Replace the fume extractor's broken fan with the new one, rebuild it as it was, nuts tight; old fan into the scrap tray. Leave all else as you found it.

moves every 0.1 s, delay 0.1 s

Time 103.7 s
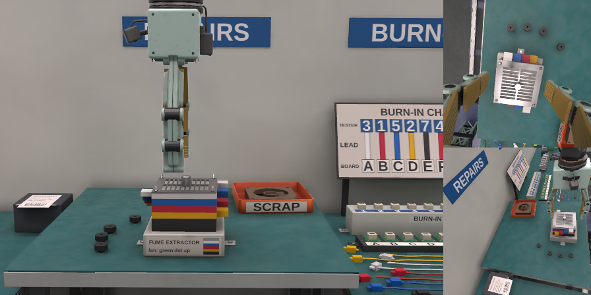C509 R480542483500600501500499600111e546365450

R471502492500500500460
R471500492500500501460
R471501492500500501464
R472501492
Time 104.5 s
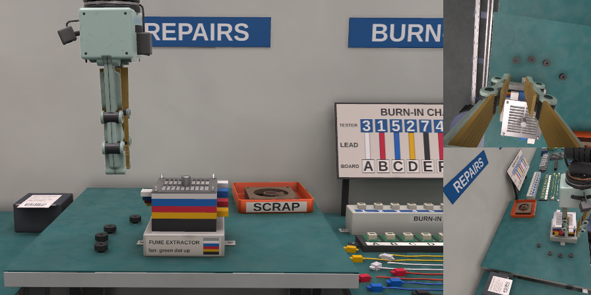C509 R456543477501600500500500600032e533376445

R487532496
R493542498
R498547499
R500543500
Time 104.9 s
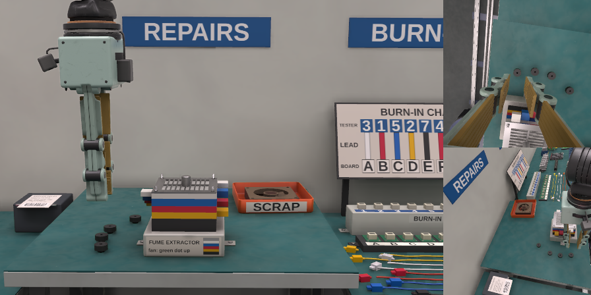C509 R449556475501600500500500600032e524386446

R501532500
R501516500
R501505500
hold
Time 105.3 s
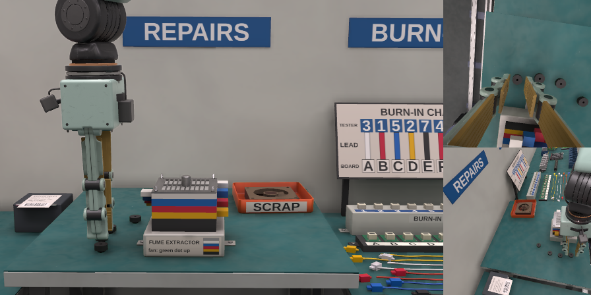C509 R449570475501600500500500600032e519395448

hold
R500509500
R500517500
R499518500
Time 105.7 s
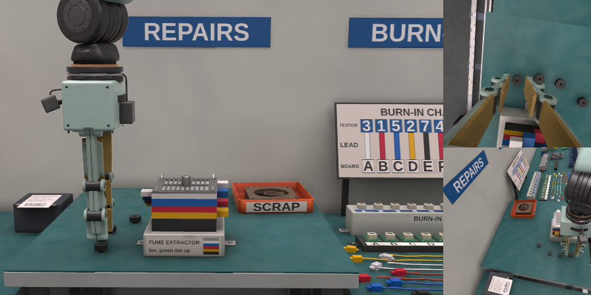C509 R449571475500600500500500600032e519395448

R500511500
hold
hold
R500500500
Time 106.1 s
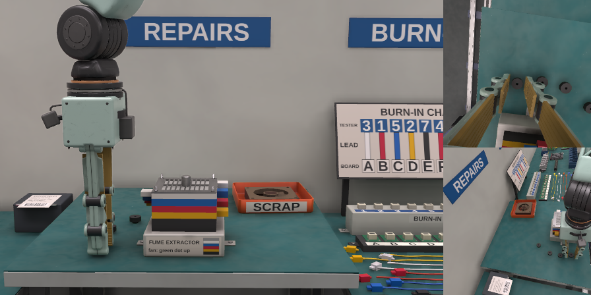C509 R449577475500600500500500600032e517399449

hold
hold
hold
R500499500500500500487
hold
